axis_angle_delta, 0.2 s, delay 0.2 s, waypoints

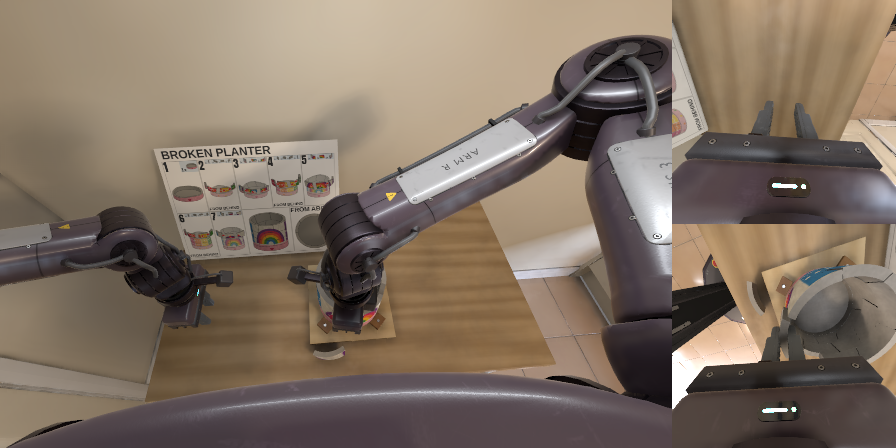R 298 -41 138, 0 0 -100, 98 -19 0, 10. L 344 263 81, 0 0 -100, -100 1 0, 30. Base. Camera 127 -4 702, 57 -5 -82, -8 -100 0

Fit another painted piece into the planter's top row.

right position: 0.6 -0.3 -0.3; gripper: 0.1
left position: 0.0 0.0 0.0
base: 0.0 0.0 0.0
